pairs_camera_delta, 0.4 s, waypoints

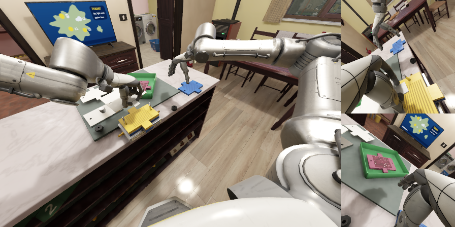R 42 -197 629, -2 70 71, -68 -53 50, 104, tips 9 -12 132, 25 114 134, 7 115 134, -12 115 130. L -152 -47 475, -2 66 75, -59 60 -54, 10, tips 17 -32 123, 18 -69 124, 7 -49 68, -11 -46 60. Base. Head -19 46. Camera 465, 0 -70 -72

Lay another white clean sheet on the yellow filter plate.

R: position x=+69 y=-55 z=+52 rotation rx=+0.3 ry=+0.3 rz=+0.0 thumb thumb_x=+0 thumb_y=+0 thumb_z=+0 index index_x=+0 index_y=+0 index_z=+0 middle middle_x=+0 middle_y=+0 middle_z=+0 | L: position x=+39 y=+37 z=-14 rotation rx=-0.3 ry=+8.0 rz=+7.3 grip=-10 thumb thumb_x=+1 thumb_y=-15 thumb_z=-6 index index_x=+2 index_y=+14 index_z=-7 middle middle_x=+0 middle_y=+0 middle_z=+0 ring ring_x=+0 ring_y=+0 ring_z=+0 | base forward=+0 left=+0 turn_left=+0.0 | head pan=+0.1 tilt=+0.0
